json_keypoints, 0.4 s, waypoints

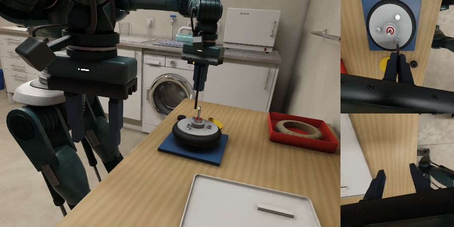R 316 -431 193, -1 -1 -100, -100 0 1, 49. L 440 -30 176, -1 -1 -100, -93 36 1, 5. Base. Camera 477 -728 371, -15 91 -38, 98 19 6
{"right": {"points": [317.6, -430.4, 312.9, 350.3, -431.1, 192.4, 281.4, -430.9, 193.4]}, "left": {"points": [441.6, -28.8, 296.4, 428.7, -25.0, 176.5, 452.3, -34.2, 176.4]}, "base": [0.0, 0.0, 0.000]}

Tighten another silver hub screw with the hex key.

{"right": {"points": [316.7, -430.2, 312.9, 349.5, -430.9, 192.4, 280.6, -430.8, 193.4]}, "left": {"points": [442.0, -30.6, 282.4, 431.2, -28.8, 162.5, 450.5, -34.2, 162.4]}}
